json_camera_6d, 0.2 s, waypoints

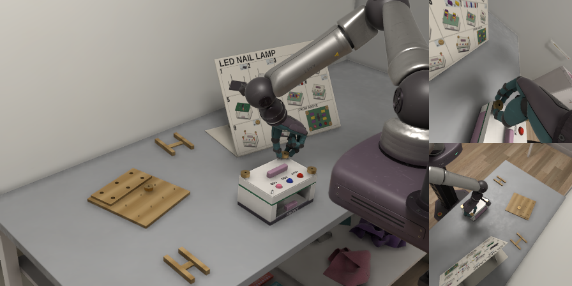R 190 25 1560, -5 87 50, 85 -23 48, 18, tips 14 30 124, 23 62 125, 6 63 125, -10 40 63, -21 39 57. Base. Camera 891, 3 -87 -49
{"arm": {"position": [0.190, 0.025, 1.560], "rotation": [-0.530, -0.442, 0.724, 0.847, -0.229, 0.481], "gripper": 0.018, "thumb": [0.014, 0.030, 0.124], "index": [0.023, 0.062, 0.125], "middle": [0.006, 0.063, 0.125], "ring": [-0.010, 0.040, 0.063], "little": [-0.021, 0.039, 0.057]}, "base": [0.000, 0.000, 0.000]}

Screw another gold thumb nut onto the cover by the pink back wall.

{"arm": {"position": [0.191, 0.025, 1.560], "rotation": [0.100, -0.488, 0.867, 0.994, 0.079, -0.070], "gripper": 0.003, "thumb": [0.017, 0.043, 0.121], "index": [0.023, 0.058, 0.124], "middle": [0.006, 0.058, 0.123], "ring": [-0.010, 0.040, 0.061], "little": [-0.020, 0.040, 0.055]}, "base": [0.000, 0.000, 0.000]}
